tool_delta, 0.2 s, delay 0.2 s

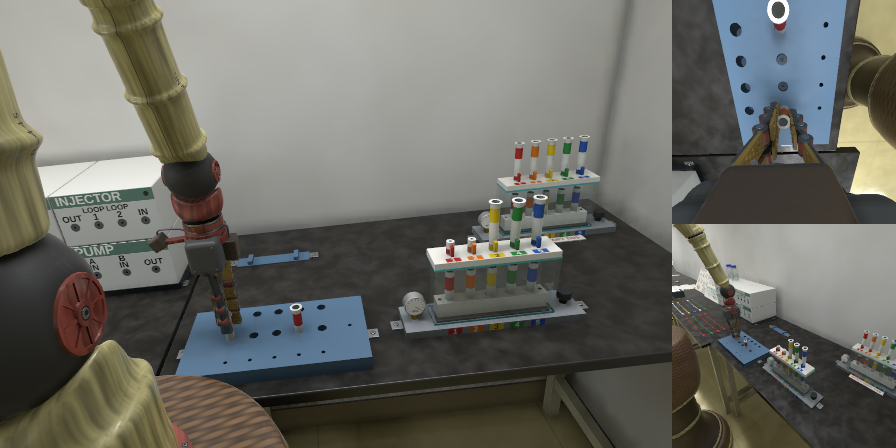R -239 482 660, 0 100 1, 6 1 -100, 14. Base. Camera 1352, -4 43 90, 100 9 0

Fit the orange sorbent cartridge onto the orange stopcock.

R500500496500500500493 B500500500
